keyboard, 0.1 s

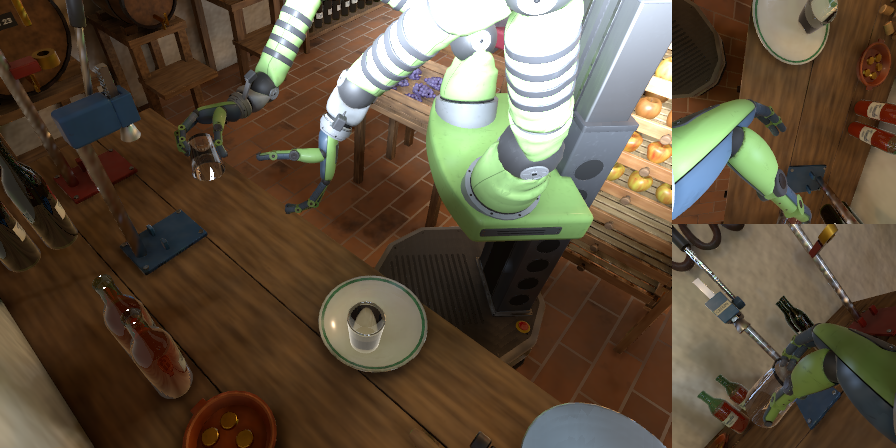R -303 618 795, -3 23 -97, -99 -13 0, 64, tips 15 -2 145, 23 77 144, 6 78 144. L -128 613 678, -92 35 -15, -38 -89 25, 113, tips 15 23 143, 23 -105 144, 6 -105 144. Camera 810, -1 74 68, 100 1 0

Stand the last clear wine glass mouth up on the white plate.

R> d6 r5 s7 k3 l1 x15 L> a11 r3 w10 i2 e2 j2
